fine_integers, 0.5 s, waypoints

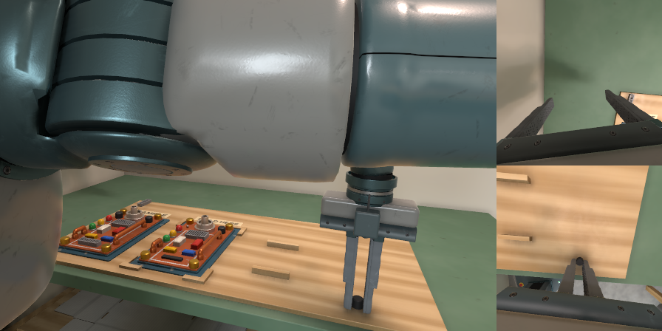R 340 -448 24, 0 0 -100, -22 -98 0, 16. L 804 275 112, 0 0 -100, 8 -100 0, 128. Base. Camera -135 -332 328, 97 13 -20, 14 -99 3
33976,-44755,2430,-31191,3481,51,1633,80385,27471,11249,-31376,-1318,-44,12800,0,0,0

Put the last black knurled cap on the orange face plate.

35043,-43152,7891,-31043,4468,46,0,80412,27458,11214,-31391,-1318,-36,12800,2,4,0
